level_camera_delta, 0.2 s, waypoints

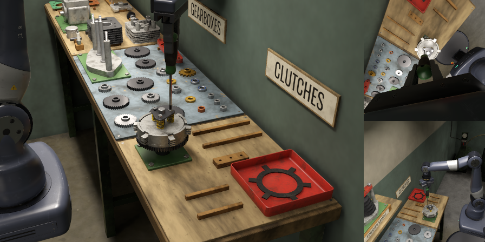R -23 412 1048, -1 100 0, -29 -1 -96, 31. Base. Camera 715, 0 51 86, 100 0 0

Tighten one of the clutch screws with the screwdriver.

R498501498499559499490 B500500500
